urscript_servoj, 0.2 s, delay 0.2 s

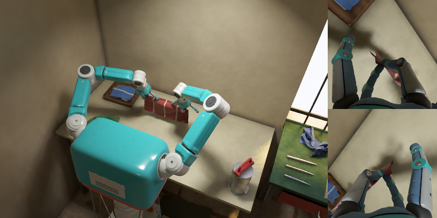R joints 125 47 -111 101 -81 58 74, 530 -126 183, 38 -1 -93, -93 -2 -38, 0, tips 0 -3 122, 76 0 122, 0 10 122, -85 0 118. L joints 102 50 -80 102 -96 80 76, 529 129 181, 37 0 -93, 93 1 37, 0, tips 0 8 121, 75 0 122, 0 -5 119, -75 0 122. Torso joints 334. Base. Camera -684 -557 1460, 64 30 -71, 43 -90 0
servoj([2.1852, 0.8195, -1.9447, 1.7672, -1.4053, 1.0076, 1.2891]) # right
rq_move(255) # right
set_thumb([0.000, -0.003, 0.122]) # right
set_index([0.076, 0.000, 0.122]) # right
set_middle([0.000, 0.010, 0.122]) # right
set_ring([-0.085, 0.000, 0.118]) # right
servoj([1.7809, 0.8697, -1.4025, 1.7802, -1.6827, 1.3933, 1.3260]) # left
rq_move(255) # left
set_thumb([0.000, 0.008, 0.121]) # left
set_index([0.075, 0.000, 0.122]) # left
set_middle([0.000, -0.005, 0.119]) # left
set_ring([-0.075, 0.000, 0.122]) # left
set_torso([0.334])
set_base([0.000, 0.000, 0.0000])

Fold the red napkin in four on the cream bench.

servoj([2.1723, 0.8002, -1.9794, 1.7948, -1.5205, 0.9515, 1.3831]) # right
set_thumb([0.000, 0.017, 0.107]) # right
set_middle([0.000, -0.018, 0.101]) # right
servoj([1.7542, 0.8681, -1.4238, 1.8056, -1.7709, 1.3494, 1.3575]) # left
set_thumb([0.000, -0.009, 0.109]) # left
set_middle([0.000, 0.016, 0.103]) # left
set_base([0.000, 0.000, -0.0001])
